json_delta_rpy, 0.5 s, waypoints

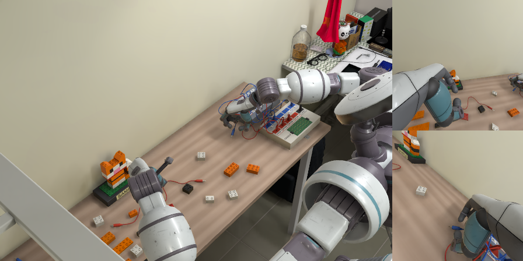R 738 -164 41, -3 8 -100, 95 32 0, 14, tips 24 34 133, 26 83 135, 9 54 93. L 637 401 277, 1 -58 -82, -100 0 -1, 6, tips 24 -39 133, 26 -77 135, 9 -54 93. Camera -244 1157 1560, 50 -54 -68, -74 -67 -1

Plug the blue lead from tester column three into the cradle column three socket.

{"right": {"position": {"x": 9.5, "y": -1.4, "z": -22.9}, "thumb": {"thumb_x": 0.0, "thumb_y": -0.5, "thumb_z": 0.0}, "index": {"index_x": -0.2, "index_y": 0.0, "index_z": -0.1}, "middle": {"middle_x": 0.0, "middle_y": -0.5, "middle_z": -0.2}}, "left": {"thumb": {"thumb_x": 0.1, "thumb_y": -0.1, "thumb_z": 0.0}, "index": {"index_x": 0.0, "index_y": 0.1, "index_z": 0.0}, "middle": {"middle_x": 0.0, "middle_y": 0.0, "middle_z": 0.1}}}
